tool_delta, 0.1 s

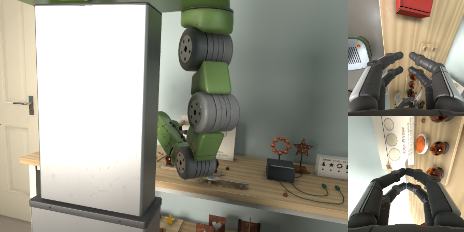R 29 286 1219, 30 38 88, -12 93 -35, 0, tips 19 -6 145, 18 5 145, -18 6 146, -18 -5 146. L -274 232 1221, 8 94 33, 23 -34 91, 11, tips 18 13 147, 18 -13 146, -18 -13 146, -18 13 147. Base. Camera 477, 1 16 99, 100 -5 0

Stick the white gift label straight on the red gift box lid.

R500500500t500512494i500486493m500483491r500519490 L500500500500500500499t500500500i500499500m500500500r500500500 B500560502
